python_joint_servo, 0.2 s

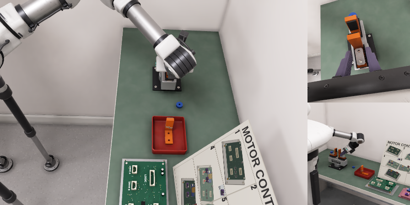R joints -41 110 105 94 99 107 -138, 779 116 128, -1 68 -73, 100 1 0, 32. Torso joints 633. Base. Camera 682 -535 781, 5 60 -80, 100 0 6
arm.servo_j([-0.718, 1.918, 1.835, 1.641, 1.727, 1.868, -2.403])
arm.gripper.move(0.032)
torso.move(0.633)
base.move(0.000, 0.000, 0.000)

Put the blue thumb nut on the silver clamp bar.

arm.servo_j([-0.716, 1.928, 1.764, 1.590, 1.663, 1.860, -2.349])
arm.gripper.move(0.035)
